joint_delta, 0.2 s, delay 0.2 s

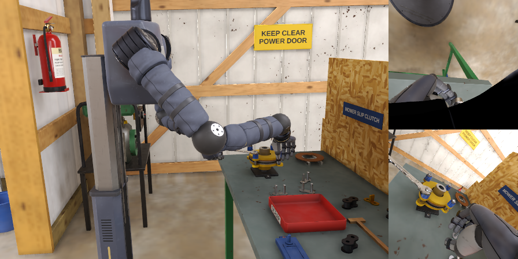R joints 39 19 -54 79 69 -48 -38, 546 26 125, 7 20 -98, 33 92 21, 18, tips 15 30 125, 21 63 125, 4 63 125, -12 64 122, -27 66 109. L joints -1 23 -58 115 -32 -114 -70, 307 226 109, 51 85 -13, 5 12 99, 0, tips 20 -41 122, 21 -51 124, 4 -54 126, -12 -54 122, -27 -76 110. Torso joints 926. Base. Camera 279 -1216 553, -4 97 -24, 100 4 -3

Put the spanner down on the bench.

R499501500502499501501499t500500500i500500499m500500500r500499500l500500500 L440511532531458532471500t497477489i499511495m500509496r501509496l500500500 B500500500
